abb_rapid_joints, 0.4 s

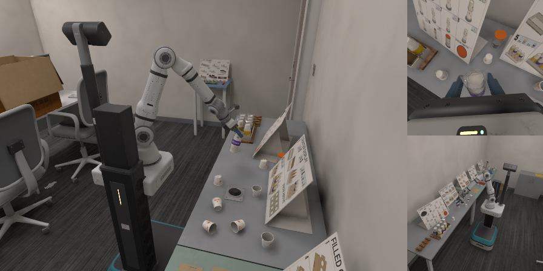R joints 59 15 127 -123 0 -62, 334 -456 984, 31 -52 -79, -82 -57 5, 54. Torso joints 485. Base. Camera -977 -677 1606, 86 28 -43, 31 -95 -1
MoveAbsJ [59.0,15.0,127.4,-122.6,-0.1,-62.1], vmax, fine, tool0;
g_MoveTo 53.8;
Set_torso [484.7];
Set_base [0.0,0.0,0.0];

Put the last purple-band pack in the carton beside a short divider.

MoveAbsJ [48.5,16.4,126.0,-127.9,5.1,-52.3], vmax, fine, tool0;
g_MoveTo 42.4;
Set_base [0.2,0.0,0.0];
